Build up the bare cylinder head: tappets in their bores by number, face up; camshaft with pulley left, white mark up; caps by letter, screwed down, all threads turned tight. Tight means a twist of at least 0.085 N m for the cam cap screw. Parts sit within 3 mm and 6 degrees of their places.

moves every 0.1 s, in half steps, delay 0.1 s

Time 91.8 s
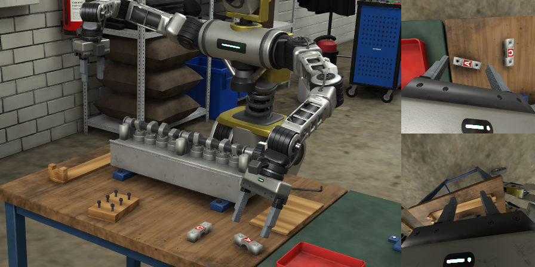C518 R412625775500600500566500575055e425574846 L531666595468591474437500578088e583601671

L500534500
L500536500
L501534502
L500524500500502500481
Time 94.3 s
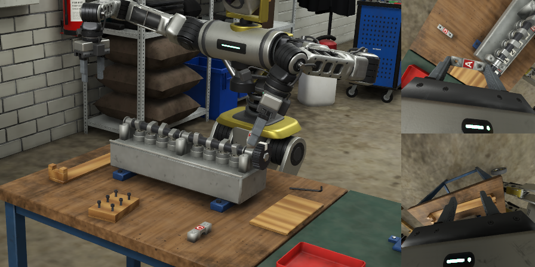C518 R412625775500600500566500575055e425575846 L533623636466594508522500598076e605586676

L503504610504548507500
L502526590504540507500
L501544567502530506500
L501548538503516503500
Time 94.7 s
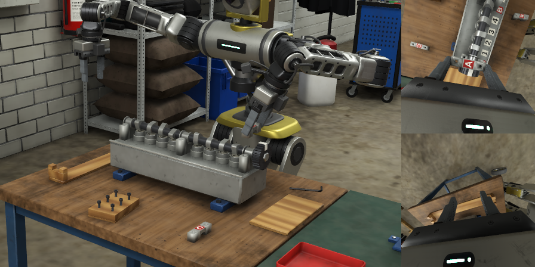C518 R412625775500600500566500575055e425574846 L534628659466592521554500584076e615589681

L500540516
L500522503
L500508500
L499500498500500500500
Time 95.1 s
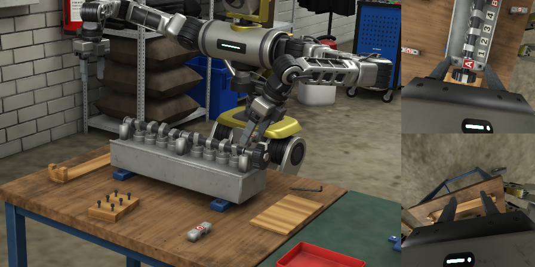C518 R412625775500600500566500575055e425574846 L534633661466591523555500583076e616590682

hold
L500502500
L500510500
L498518501
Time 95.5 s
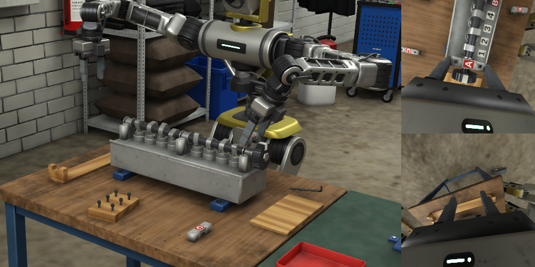C518 R412625775500600500566500575055e425574846 L534633661466591523555500583076e616590682

L498522501
L501522502
L500520500
L500516500
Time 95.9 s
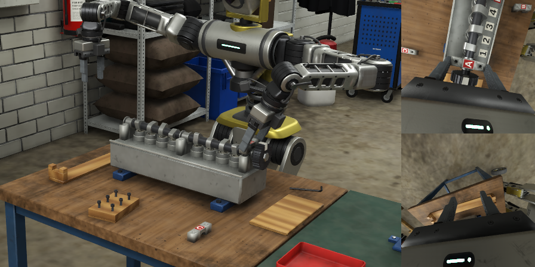C518 R412625775500600500566500575055e425574846 L534638661466591523555500583076e616591682

L500510500
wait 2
L500504500500500500510
L500504500498500501508
hold
